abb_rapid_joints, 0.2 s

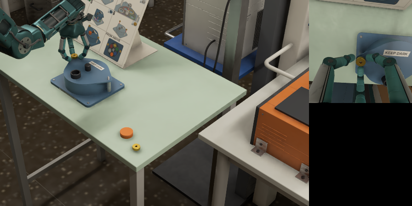R joints -25 25 73 32 -75 124, 490 257 956, 0 -1 -100, -18 -98 1, 32, tips 0 -24 152, 21 12 152, -21 12 152. Torso joints 843. Base. Camera -87 -1269 1979, 41 68 -61, 86 -51 1
MoveAbsJ [-25.4,25.0,73.5,32.4,-75.2,123.9], vmax, fine, tool0;
g_MoveTo 32.4;
Set_thumb [0.0,-24.5,151.9];
Set_index [21.3,12.3,152.2];
Set_middle [-21.0,12.1,152.3];
Set_torso [843.2];
Set_base [0.0,0.0,0.0];

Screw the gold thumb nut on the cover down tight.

MoveAbsJ [-23.8,32.0,61.5,39.5,-89.6,96.2], vmax, fine, tool0;
g_MoveTo 33.0;
Set_thumb [0.0,-23.7,151.9];
Set_index [20.3,11.9,152.3];
Set_middle [-20.2,11.7,152.3];
